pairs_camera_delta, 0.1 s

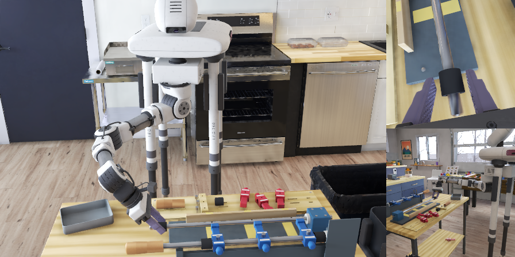R -103 309 1308, 63 70 34, 6 39 -92, 42. Base. Camera 1670, -2 -92 -39

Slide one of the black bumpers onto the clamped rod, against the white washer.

position x=-6 y=+0 z=-1 rotation rx=-0.3 ry=-0.2 rz=-0.8 | base forward=+0 left=+0 turn_left=+0.0
